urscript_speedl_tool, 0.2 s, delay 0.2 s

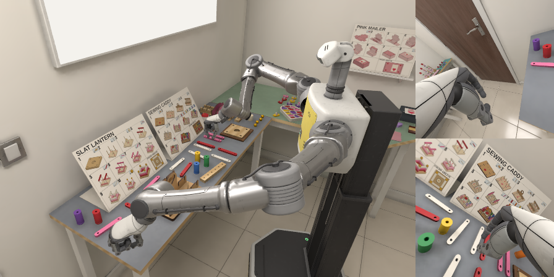R 30 801 1327, -2 100 1, -86 -2 51, 4, tips 16 36 135, 17 66 136, 7 47 80, -11 43 71. L -235 747 559, 0 100 0, 96 0 28, 6, tips 17 -34 123, 18 -67 124, 7 -47 80, -11 -43 71. Base. Camera 1720, 1 52 85, 100 -2 0

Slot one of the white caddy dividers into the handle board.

speedl(in_tool([-0.230, 0.057, -0.002, 0.00, 0.00, 0.00]), a=5) # right
rq_move(246) # right
set_thumb([0.000, 0.000, 0.000]) # right
set_index([0.000, 0.000, 0.000]) # right
set_middle([0.000, 0.000, 0.000]) # right
set_ring([0.000, 0.000, 0.000]) # right
speedl(in_tool([0.001, 0.003, -0.002, 0.00, 0.00, 0.00]), a=5) # left
rq_move(240) # left
set_thumb([0.000, 0.000, 0.000]) # left
set_index([0.000, 0.000, 0.000]) # left
set_middle([0.000, 0.000, 0.000]) # left
set_ring([0.000, 0.000, 0.000]) # left
set_base([0.000, 0.000, 0.00])
